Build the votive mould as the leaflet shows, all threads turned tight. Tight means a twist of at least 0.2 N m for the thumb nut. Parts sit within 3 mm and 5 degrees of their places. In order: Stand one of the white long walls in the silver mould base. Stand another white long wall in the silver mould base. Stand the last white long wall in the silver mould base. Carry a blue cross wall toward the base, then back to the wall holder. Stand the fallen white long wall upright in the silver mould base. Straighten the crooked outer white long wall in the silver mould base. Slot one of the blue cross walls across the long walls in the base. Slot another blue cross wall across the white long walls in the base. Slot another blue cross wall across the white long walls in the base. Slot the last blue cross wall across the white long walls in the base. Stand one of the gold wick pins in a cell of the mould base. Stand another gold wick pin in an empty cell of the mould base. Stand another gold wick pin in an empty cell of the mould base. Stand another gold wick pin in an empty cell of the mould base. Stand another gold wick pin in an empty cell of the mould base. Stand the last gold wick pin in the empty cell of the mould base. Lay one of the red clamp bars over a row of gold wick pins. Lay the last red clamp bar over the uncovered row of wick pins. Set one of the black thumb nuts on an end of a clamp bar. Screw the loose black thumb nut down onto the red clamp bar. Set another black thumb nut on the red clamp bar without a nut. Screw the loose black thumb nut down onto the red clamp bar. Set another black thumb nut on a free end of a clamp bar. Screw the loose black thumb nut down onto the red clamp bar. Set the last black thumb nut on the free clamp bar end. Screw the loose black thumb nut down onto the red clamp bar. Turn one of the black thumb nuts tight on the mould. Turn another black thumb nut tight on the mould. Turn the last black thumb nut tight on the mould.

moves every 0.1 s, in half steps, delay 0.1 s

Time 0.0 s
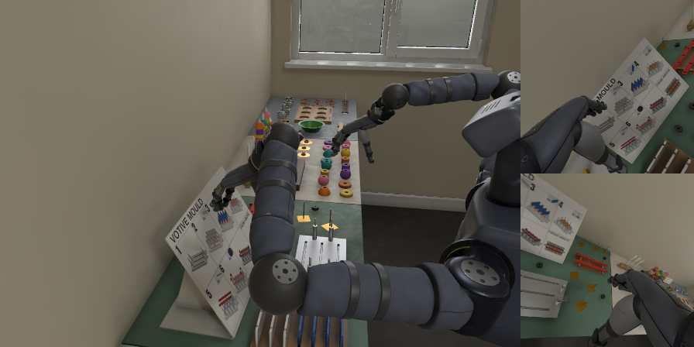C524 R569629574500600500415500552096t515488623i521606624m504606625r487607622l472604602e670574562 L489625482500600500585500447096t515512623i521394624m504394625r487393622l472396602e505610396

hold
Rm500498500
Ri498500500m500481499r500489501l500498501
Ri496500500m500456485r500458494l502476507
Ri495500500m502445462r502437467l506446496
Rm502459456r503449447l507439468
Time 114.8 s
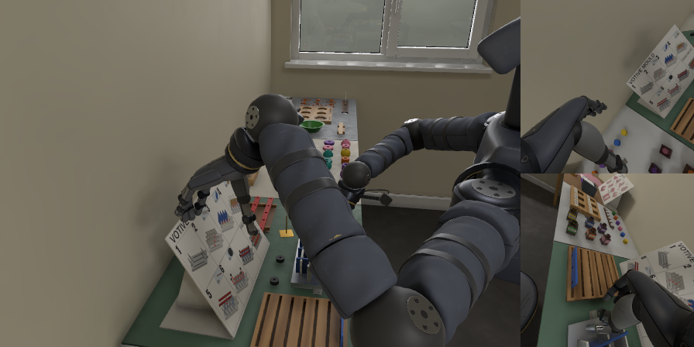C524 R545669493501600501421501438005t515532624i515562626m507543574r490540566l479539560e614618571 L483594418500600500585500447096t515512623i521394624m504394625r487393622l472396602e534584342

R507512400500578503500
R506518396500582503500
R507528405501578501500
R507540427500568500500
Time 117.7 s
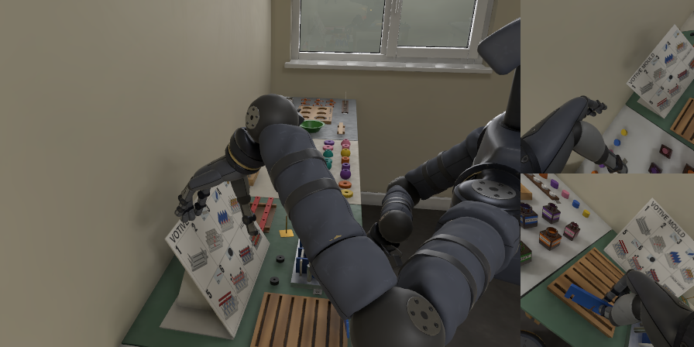C524 R547673470500600500400500499000t515538625i516554626m507543570r490540562l478540557e601639548 L483594418500600500585500447096t515512623i521394624m504394625r487393622l472396602e534584342

R494452599497452500500
R494464607496452498500
R495472612496452498500
R495480612497452500500
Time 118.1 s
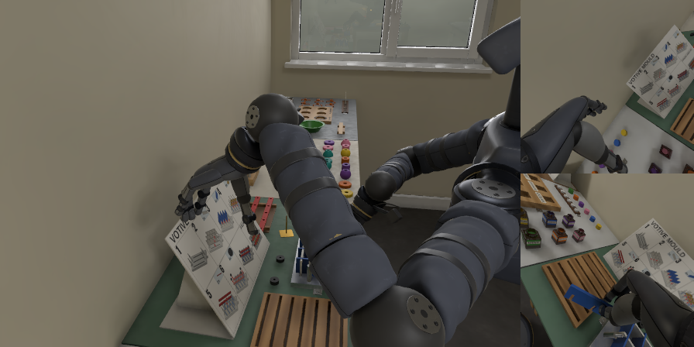C524 R546664491501600498406500465000t515538625i516554626m507543570r490540562l478540557e616623569 L483594418500600500585500447096t515512623i521394624m504394625r487393622l472396602e534584342

R493486613497452500500
R493488613497452500500
R492490614497452500500
R492494611497452500500
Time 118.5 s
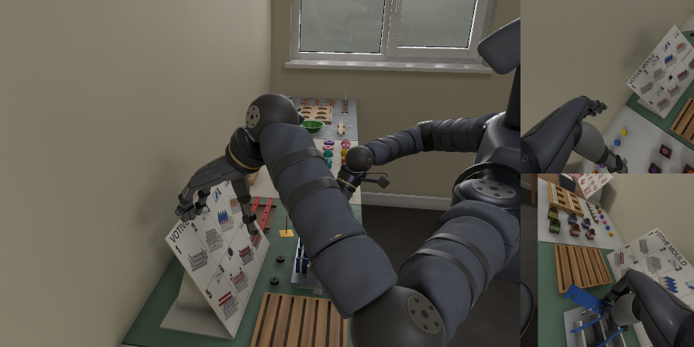C524 R545661515501600497424499435000t515538625i516554626m507543570r490540562l478540557e628611578 L483594418500600500585500447096t515512623i521394624m504394625r487393622l472396602e534584342

R492500611496450498500
R492504611496450498500
R494508610497450500500
R496514600497454500500
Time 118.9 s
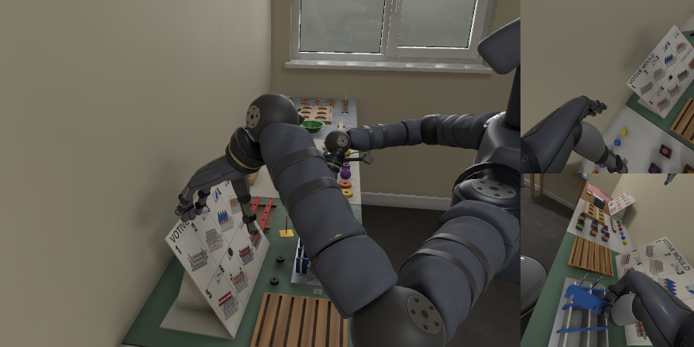C524 R544661539503600495450497413000t515538625i516554626m507543570r490540562l478540557e628611578 L483594418500600500585500447096t515512623i521394624m504394625r487393622l472396602e534584342

R495524579497460500500
R496532552499470501500
R499536525501480501500
R501528507503490500500
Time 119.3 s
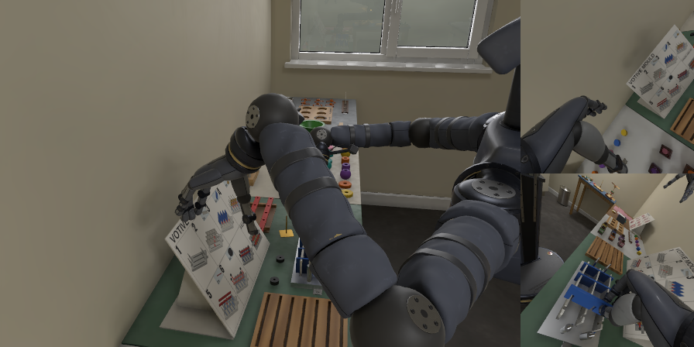C524 R543666554504600493474494403000t515538625i516554626m507543570r490540562l478540557e621613576 L483594418500600500585500447096t515512623i521394624m504394625r487393622l472396602e534584342

R500514500501496499500
hold
hold
R503504500499502501500
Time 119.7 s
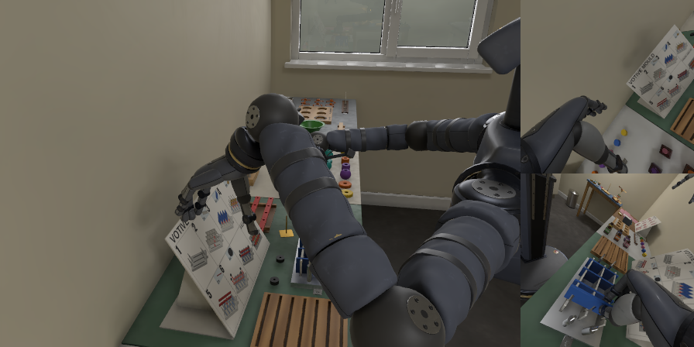C524 R543669555505600494477495403000t515538625i516554626m507543570r490540562l478540557e620614575 L483594418500600500585500447096t515512623i521394624m504394625r487393622l472396602e534584342

R503508500496502504500
R504512502493502504500e507502502
R503514503493502504500
R501514501
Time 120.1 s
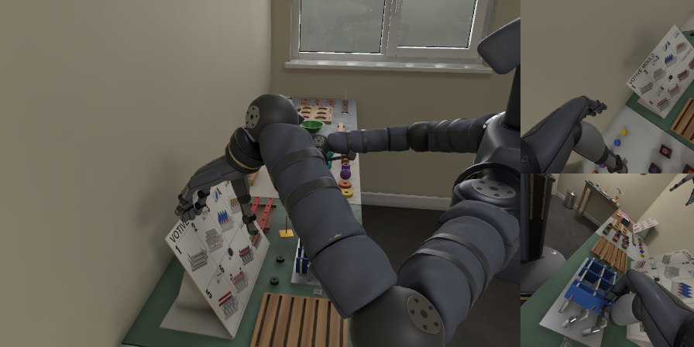C524 R544671555502600490476491403000t515538625i516554626m507543570r490540562l478540557e621614575 L483594418500600500585500447096t515512623i521394624m504394625r487393622l472396602e534584342

R501514499499500501500
R501516499500500503500
R501518499
R500520500
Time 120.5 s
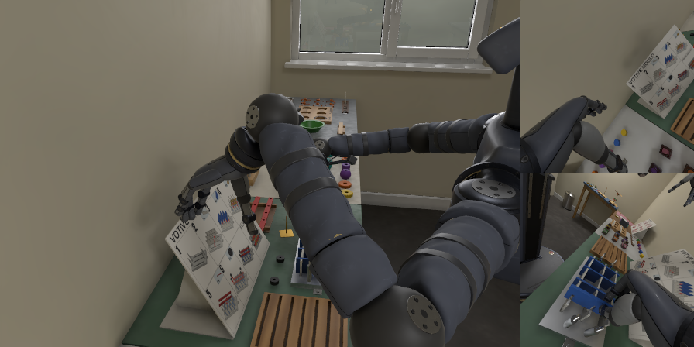C524 R544674555501599489476490403000t515538625i516554626m507543570r490540562l478540557e622616575 L483594418500600500585500447096t515512623i521394624m504394625r487393622l472396602e534584342

R500518500
R500512500
hold
hold
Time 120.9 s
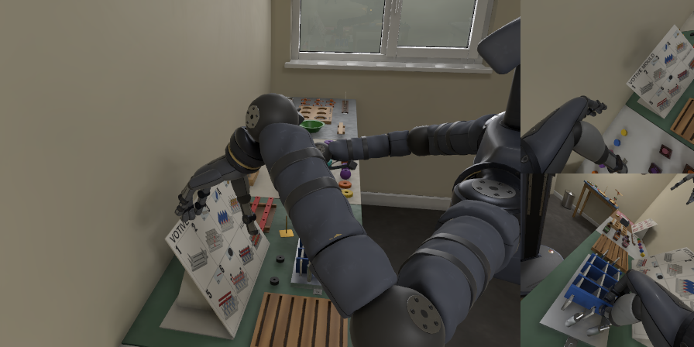C524 R544678555500599489476490403000t515538625i516554626m507543570r490540562l478540557e621617574 L483594418500600500585500447096t515512623i521394624m504394625r487393622l472396602e534584342

hold
hold
R501498501499500501500
R501500501
R501504499
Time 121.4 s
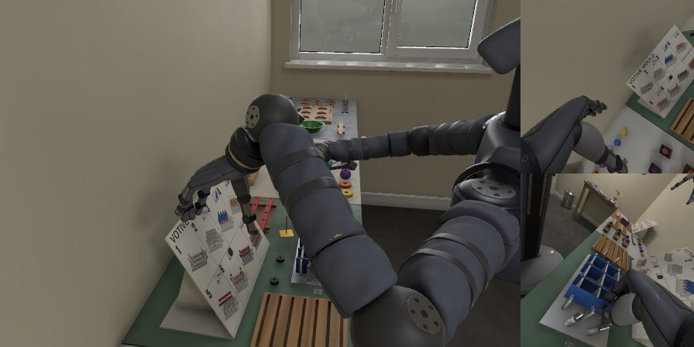C524 R544677555500599489476489403000t515538625i516554626m507543570r490540562l478540557e622617574 L483594418500600500585500447096t515512623i521394624m504394625r487393622l472396602e534584342

R501504499
R500504500
R501504501
hold
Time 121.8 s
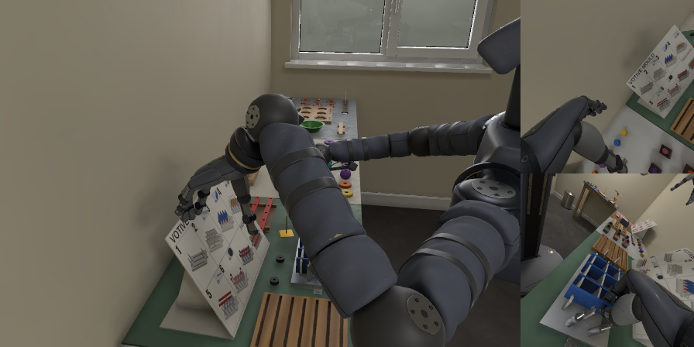C524 R544678555500599489476489403000t515538625i516554626m507543570r490540562l478540557e622618574 L483594418500600500585500447096t515512623i521394624m504394625r487393622l472396602e534584342

R501502499
R500504500
R500506500499498499500
R497506500499498496500
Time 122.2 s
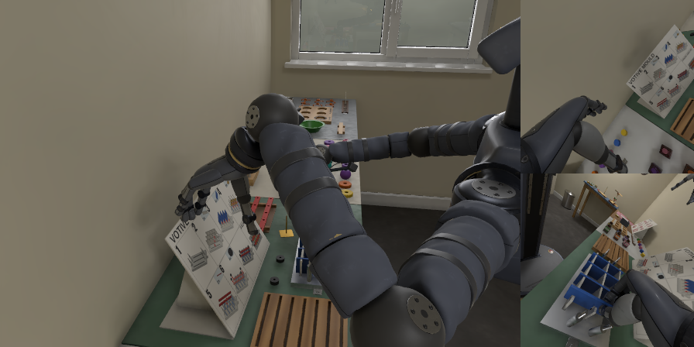C524 R544679555500599489476489403000t515538625i516554626m507543570r490540562l478540557e621618574 L483594418500600500585500447096t515512623i521394624m504394625r487393622l472396602e534584342

R497506500499500496500
R496508501500500497500
R499508501500500497500
hold
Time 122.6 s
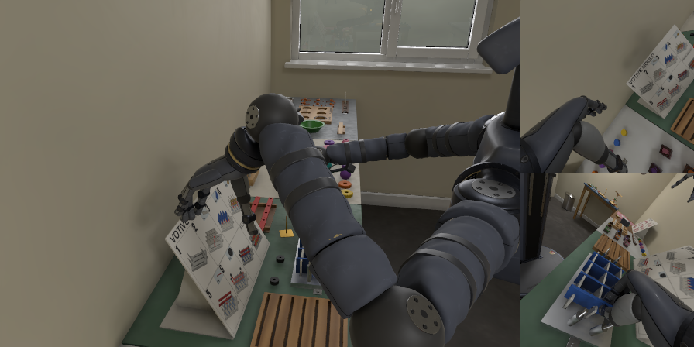C524 R543681555503599488477489403000t515538625i516554626m507543570r490540562l478540557e619619573 L483594418500600500585500447096t515512623i521394624m504394625r487393622l472396602e534584342

hold
hold
R500502497504498502500t502508498i501492498m500500498r500501498l501501499
R500506497507498502500l501501498
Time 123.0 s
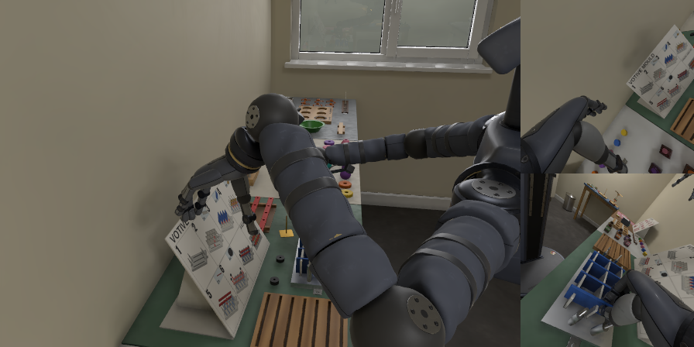C524 R543681555503599489477490403000t515538625i516553626m507543570r490540562l478540556e619619573 L483594418500600500585500447096t515512623i521394624m504394625r487393622l472396602e534584342

R500510497511494503500i501492497m500500497r500501498
R500514497515492505500r500501498l500500498
R500514497514494506500m500501498r500501498
R501510499508496503500r500501498
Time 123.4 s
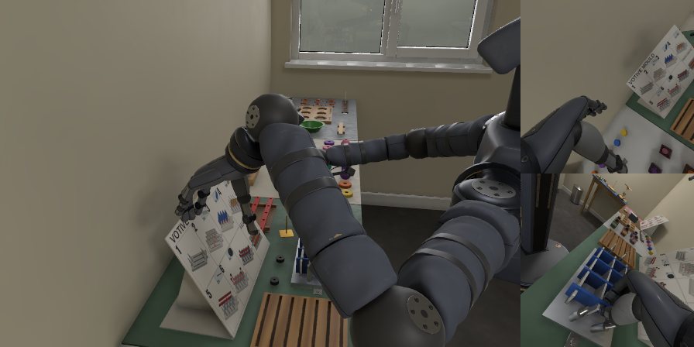C524 R543684555500600498481498402000t516538625i516553626m507544567r490541559l478541554e620619573 L483594418500600500585500447096t515512623i521394624m504394625r487393622l472396602e534584342

R501504499504498502500
hold
hold
Rt501507498i501494498
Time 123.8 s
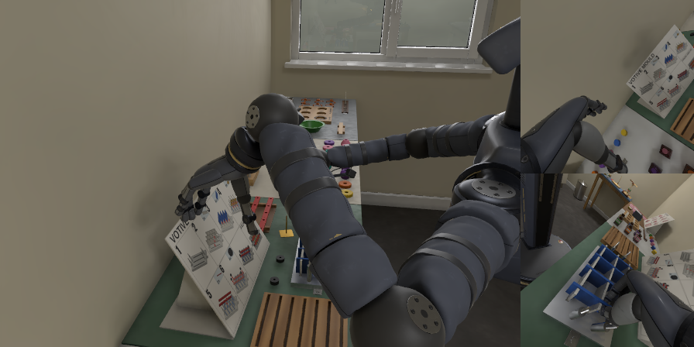C524 R543685554499600500482500402000t516538625i516553626m507544566r490542558l478540553e620619573 L483594418500600500585500447096t515512623i521394624m504394625r487393622l472396602e534584342

Rt500502499i500498499
Rt500499500i500501500
Rt500498500i500502500
Rt500497500i499503500
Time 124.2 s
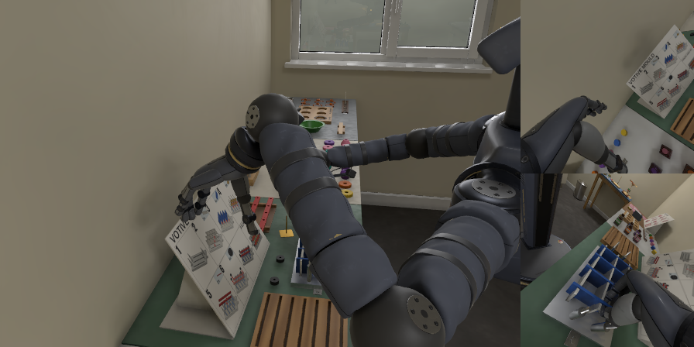C524 R543685554499600500482500402000t515536625i516555626m507544566r490542558l478540553e620619573 L483594418500600500585500447096t515512623i521394624m504394625r487393622l472396602e534584342

Rt500496500i499504500
Rt500495500i499507500m500500502r500500502l500499502
Rt500497500i500505500l501498503
Rm500498505r500497504l501498503
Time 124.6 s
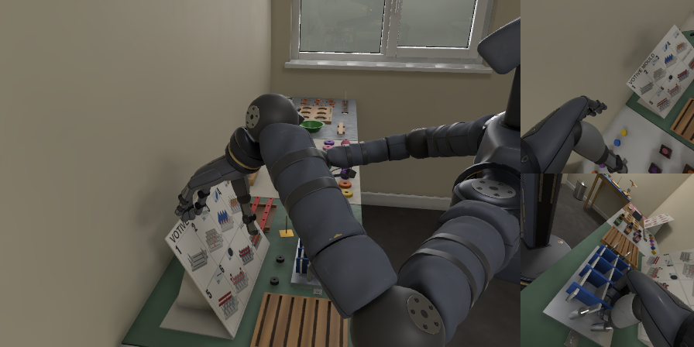C524 R543685554499600500482500402006t515532625i516561626m507544568r490542560l478539555e620619573 L483594418500600500585500447096t515512623i521394624m504394625r487393622l472396602e534584342

Ri500501500r500498504l501499503
Rt500501500m500500505
Rm500500502r500500502
R501496501m499500502r500500502l500501501
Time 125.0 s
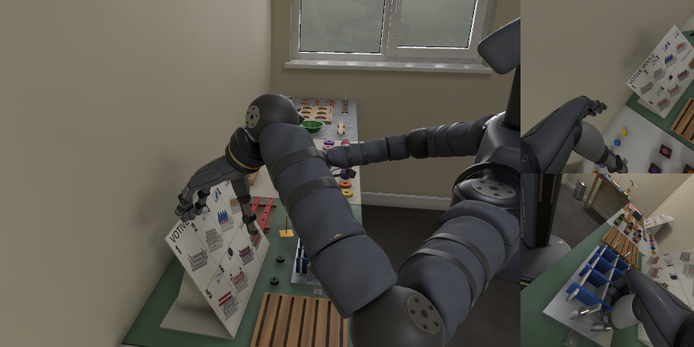C524 R543685554499600500482500402006t515532625i516562626m507543573r490540564l479538558e620619573 L483594418500600500585500447096t515512623i521394624m504394625r487393622l472396602e534584342

R501490501m499500501
R500480500l500501501
R500462500l500500501
R501446499
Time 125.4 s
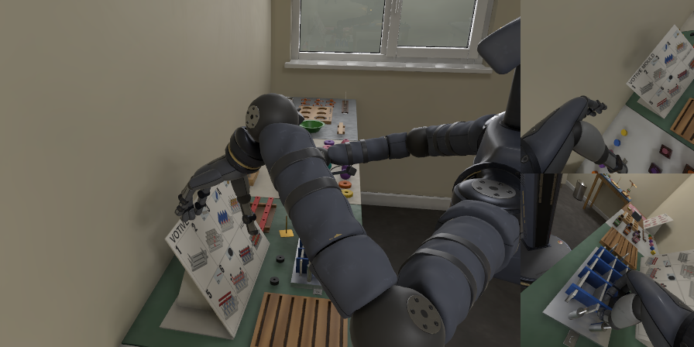C524 R543680555499600500482500402005t515532625i516562626m506543574r490540565l479539559e621617574 L483594418500600500585500447096t515512623i521394624m504394625r487393622l472396602e534584342

R501440499e503470513
R500442500
R500456500
R501472499
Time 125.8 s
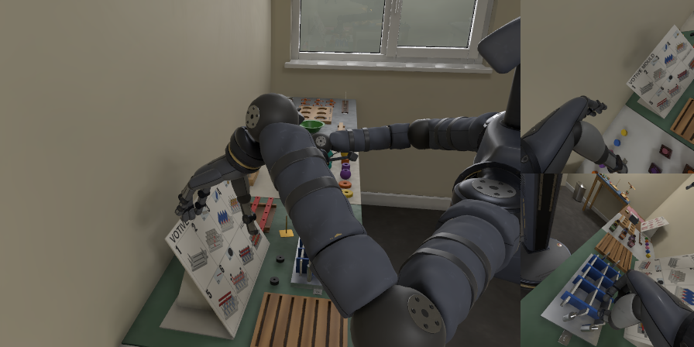C524 R543669554499600500482500402005t515532625i516562626m506543574r490540565l479539559e622612576 L483594418500600500585500447096t515512623i521394624m504394625r487393622l472396602e534584342

R500486500
hold
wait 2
Rt500498500i500502500
Rt499489502i499513502
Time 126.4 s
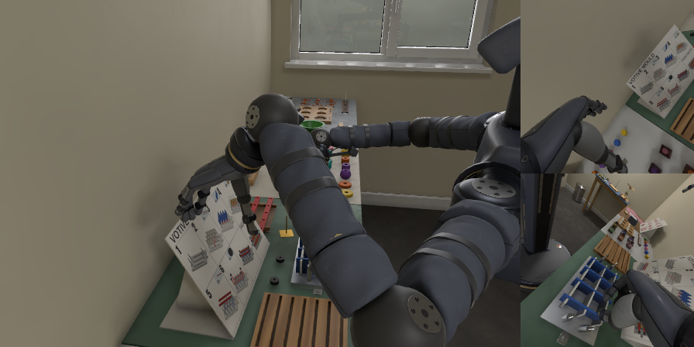C524 R543667554499600500482500402006t515532625i516562626m506543574r490540565l479539559e622611577 L483594418500600500585500447096t515512623i521394624m504394625r487393622l472396602e534584342

Rt499474502i498528502
Rt500463499i500535499
Rt501467496i501530495
Ri501517496
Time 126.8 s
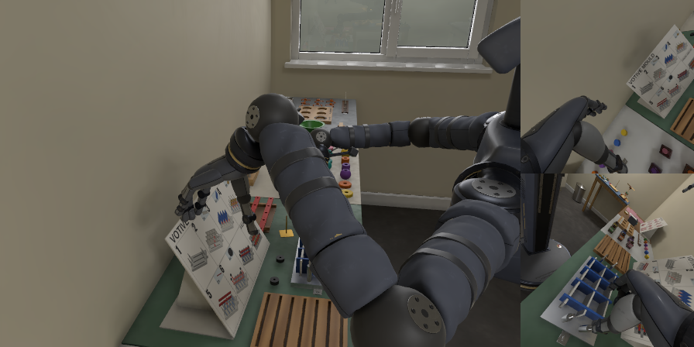C524 R543667554499600500482500402058t515497625i515597626m506543574r490540565l479539559e622611577 L483594418500600500585500447096t515512623i521394624m504394625r487393622l472396602e534584342

hold
hold
hold
hold
B500500497
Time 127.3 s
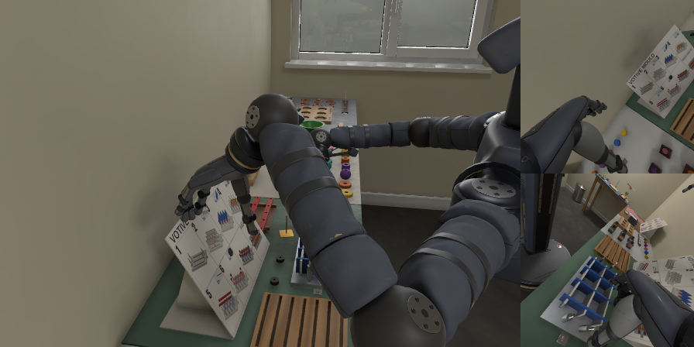C524 R543667554499600500482500402071t515488623i515605624m506543574r490540565l479539559e622611577 L483594418500600500585500447096t515512623i521394624m504394625r487393622l472396602e534584342

B500500490
B500500479
R503500503 B500500469
L501500504 B500500460
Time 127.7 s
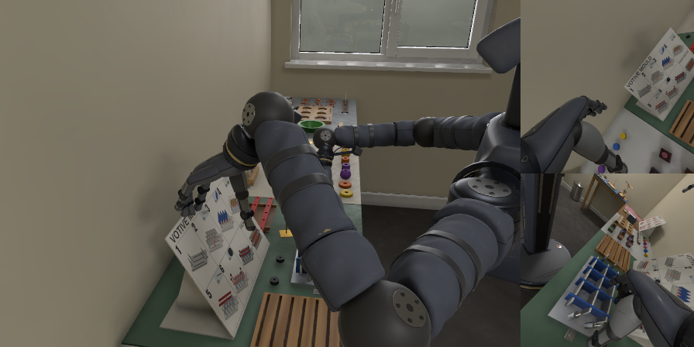C524 R549667559499600500477500403071t515488623i515605624m506543574r490540565l479539559e629611577 L481594426500600500582500443096t515512623i521394624m504394625r487393622l472396602e529584347

B500500452
B500500445
L501498501 B500500438
R503500500 B500500432
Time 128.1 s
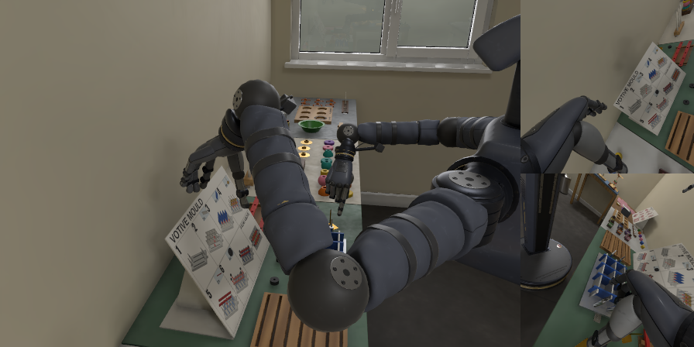C524 R569667570499600500462500407071t515488623i515605624m506543574r490540565l479539559e650611576 L480594450500600500572500431096t515512623i521394624m504394625r487393622l472396602e514584364

L500498503 B500500426
B500500422
R501500501 L501500501 B500500419
B500500418
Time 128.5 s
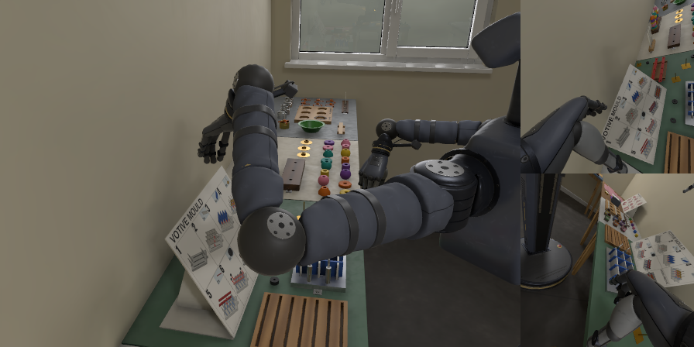C524 R599667581499600500442500419071t515488623i515605624m506543574r490540565l479539559e680611568 L486594484500600500555500416096t515512623i521394624m504394625r487393622l472396602e499584393

B500500417
B500500417
B500500419
B500500422
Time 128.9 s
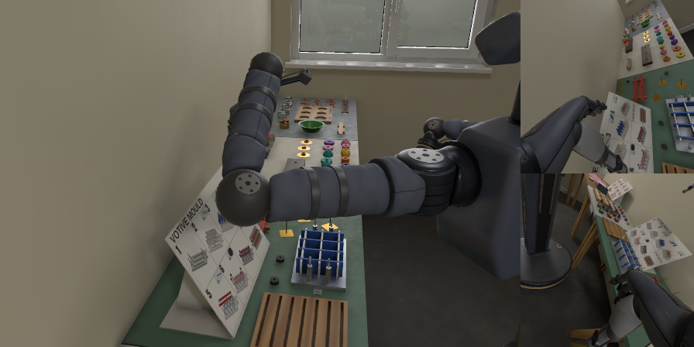C524 R634667585499600500424500435071t515488623i515605624m506543574r490540565l479539559e708611552 L500594518500600500533500405096t515512623i521394624m504394625r487393622l472396602e491584427

B500500426
B500500431
B500500438
B500500445
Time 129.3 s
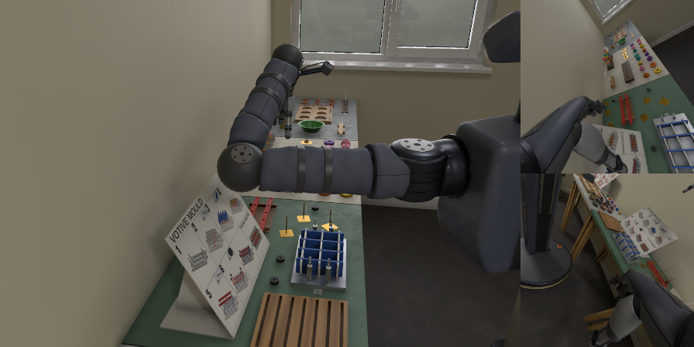C524 R663667581499600501412500452071t515488623i515605624m506543574r490540565l479539559e729611534 L518594544500600500512500401096t515512623i521394624m504394625r487393622l472396602e490584456

R497500500 B500500452
L499500499 B500500461
L497500497 B500500470
B500500479
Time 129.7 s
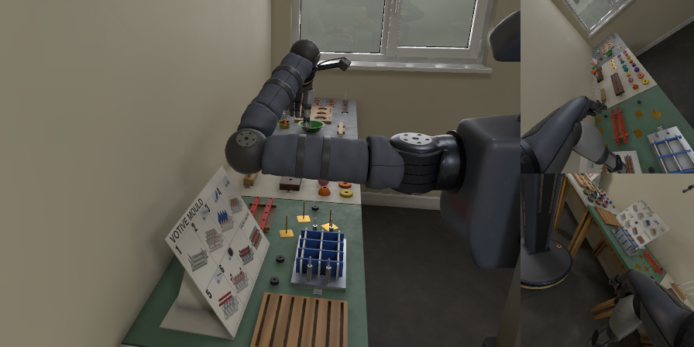C524 R679667577500600501407500463071t515488623i515605624m506543574r490540565l479539559e739611521 L531594557500600500500500400096t515512623i521394624m504394625r487393622l472396602e493584473

R497498500 B500500489
L497500497 B502500497
B509500501
B519500501
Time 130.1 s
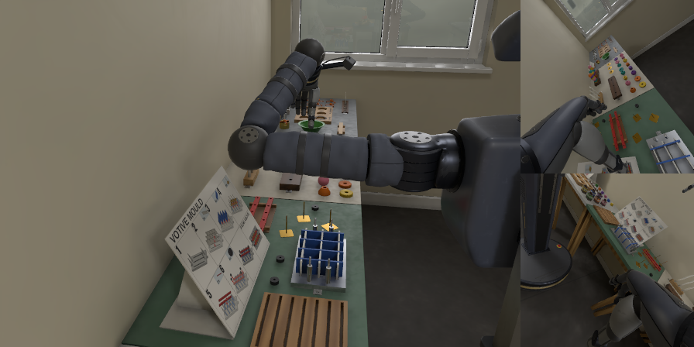C524 R681667576500600501406500465071t515488623i515605624m506543574r490540565l479539559e740611521 L533594559500600500498500400096t515512623i521394624m504394625r487393622l472396602e493584476

R498502504499500499500 B529500501
R501506507 B538500501
B547500501
B554500501
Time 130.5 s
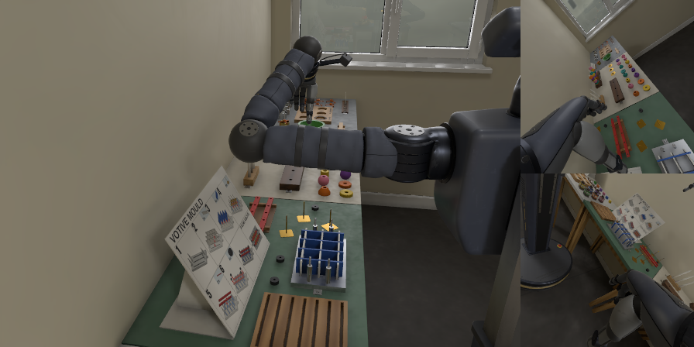C524 R681667592500600501406500465071t515488623i515605624m506543574r490540565l479539559e740611536 L533594574500600500498500400096t515512623i521394624m504394625r487393622l472396602e493584491

B560500501
B565500501
B568500501
B570500501
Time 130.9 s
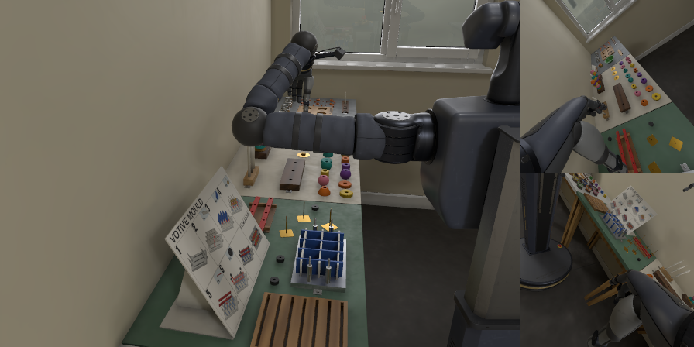C524 R681667619500600500407500464071t515488623i515605624m506543574r490540565l479539559e740611564 L533594601500600500499500400096t515512623i521394624m504394625r487393622l472396602e494584518

B570500501
B568500501
B565500501
B561500501
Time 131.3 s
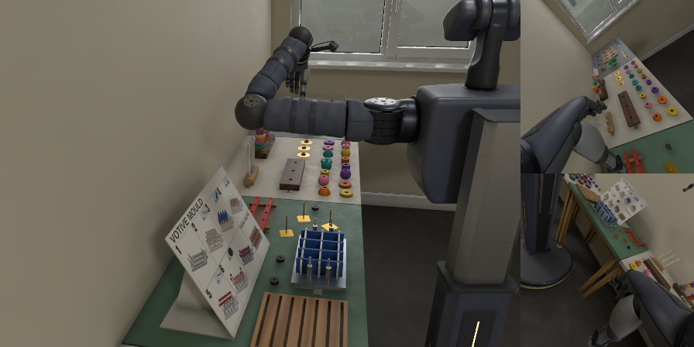C524 R681667649500600500407500464071t515488623i515605624m506543574r490540565l479539559e740611593 L533594631500600500499500400096t515512623i521394624m504394625r487393622l472396602e494584547

B556500501
B549500501
B540500501
B531500500
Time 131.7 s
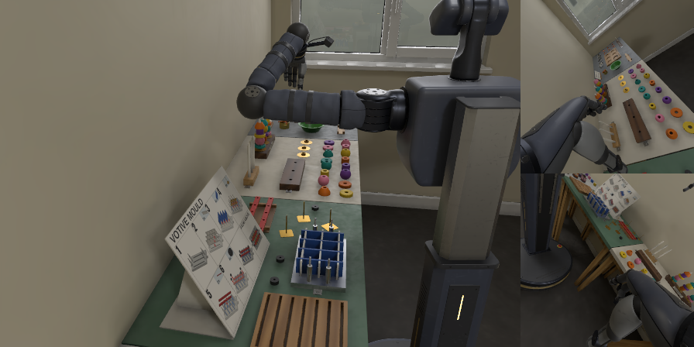C524 R681667671500600500407500464071t515488623i515605624m506543574r490540565l479539559e740611615 L533594652500600499499499400096t515512623i521394624m504394625r487393622l472396602e494584568

B522500500
B512500500
B503500502
B499500506
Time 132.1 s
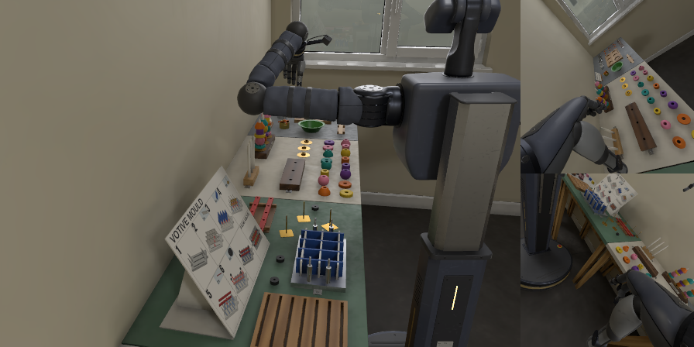C524 R681667677500600500407500464071t515488623i515605624m506543574r490540565l479539559e740611621 L532594658500600499499499400096t515512623i521394624m504394625r487393622l472396602e494584574

B499500514
B500500523
R497500503 B500500531
L497502503 B500500537
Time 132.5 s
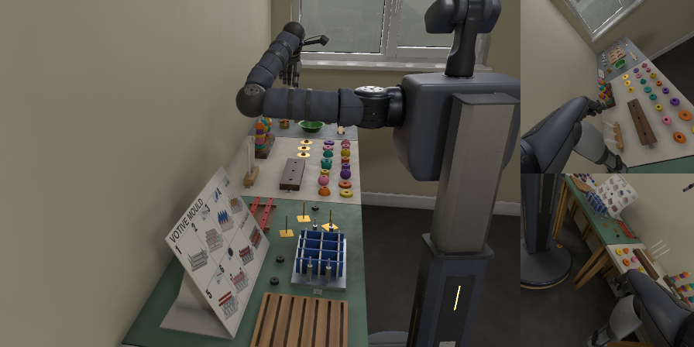C524 R673667679500600500409500458071t515488623i515605624m506543574r490540565l479539559e735611627 L526594651500600500505500400096t515512623i521394624m504394625r487393622l472396602e492584565

R497498500 B500500544
R499498499 L499498496 B500500550
L499498496 B500500557
B500500562
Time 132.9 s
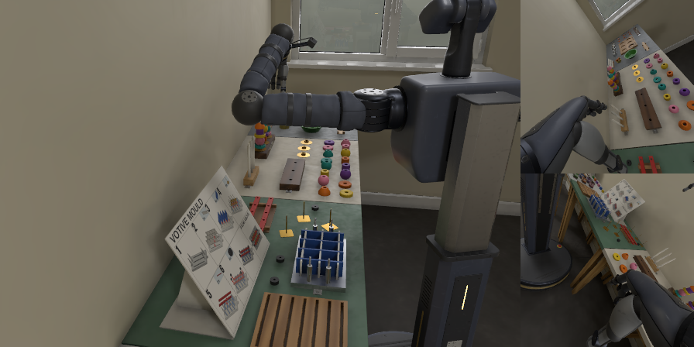C524 R652667683500600500416500446071t515488623i515605624m506543574r490540565l479539559e722611642 L511594634500600500520500402096t515512623i521394624m504394625r487393622l472396602e491584544

R497500500 L499500499500498500500 B500500567
B500500572
B500500576
B500500579
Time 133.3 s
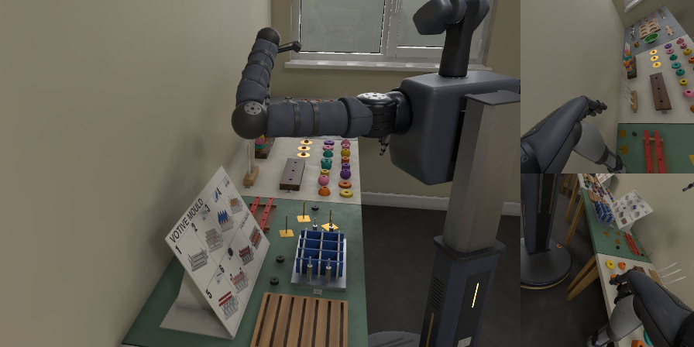C524 R622667685500600500429500429071t515488623i515605624m506543574r490540565l479539559e699611658 L495594607500600500541500409096t515512623i521394624m504394625r487393622l472396602e494584515

B500500581
B500500584
R500500500500498500500 B500500586
B500500586
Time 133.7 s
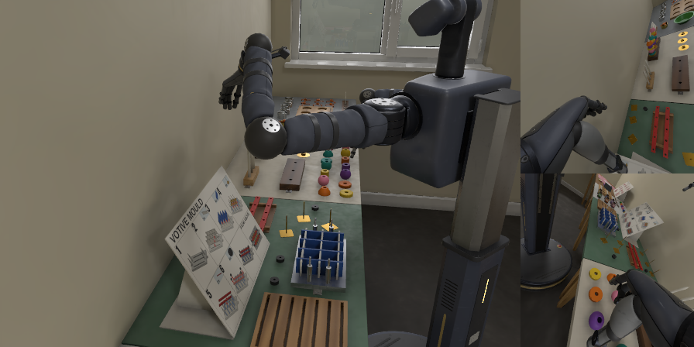C524 R588667678500600500449500414071t515488623i515605624m506543574r490540565l479539559e669611671 L484594571500600500562500421096t515512623i521394624m504394625r487393622l472396602e506584482

B500500586
B500500585
L501500499 B500500583
B500500581
